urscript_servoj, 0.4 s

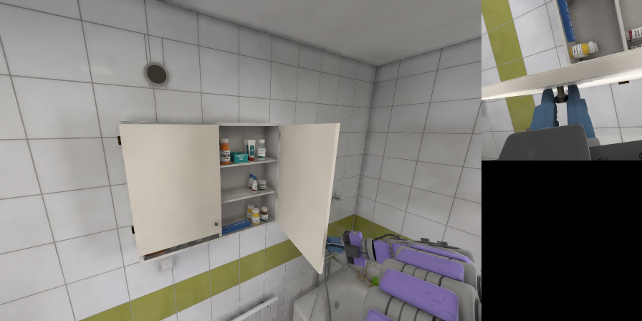R joints 110 12 -9 18 -99 -35 -13, 236 -527 697, 94 12 -31, 33 -15 93, 16. Torso joints 332. Base. Camera 39 75 1131, 74 -65 -20, -66 -75 0
servoj([1.9208, 0.2027, -0.1589, 0.3137, -1.7238, -0.6036, -0.2299])
rq_move(212)
set_torso([0.332])
set_base([0.000, 0.000, 0.0000])

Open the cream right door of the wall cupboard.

servoj([1.9436, 0.2321, -0.1541, 0.2704, -1.7398, -0.6020, -0.1817])
rq_move(237)
